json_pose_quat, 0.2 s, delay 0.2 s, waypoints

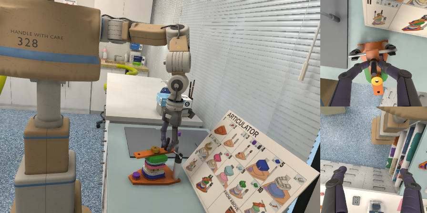R 285 -196 424, 0 0 -100, 0 100 0, 126, tips 0 -74 146, 0 74 147. L 420 431 124, 0 0 -100, 100 9 0, 19, tips 0 18 145, 0 -17 146. Base. Camera 1106 102 509, -88 36 -30, 33 93 15
{"right": {"position": [0.285, -0.196, 0.424], "rotation": [0.001, -0.001, -1.000, 0.000], "gripper": 0.126, "thumb": [0.000, -0.074, 0.146], "index": [0.000, 0.074, 0.147]}, "left": {"position": [0.420, 0.431, 0.124], "rotation": [0.002, 0.673, 0.739, -0.001], "gripper": 0.019, "thumb": [0.000, 0.018, 0.145], "index": [0.000, -0.017, 0.146]}, "base": [0.000, 0.000, 0.000]}

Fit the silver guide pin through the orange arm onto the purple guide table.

{"right": {"position": [0.285, -0.197, 0.424], "rotation": [0.001, 0.000, -1.000, 0.000]}, "left": {"position": [0.416, 0.435, 0.176], "rotation": [0.006, 0.677, 0.736, -0.001], "gripper": 0.029, "thumb": [0.000, 0.023, 0.146], "index": [0.000, -0.023, 0.146]}, "base": [0.000, 0.000, -0.001]}
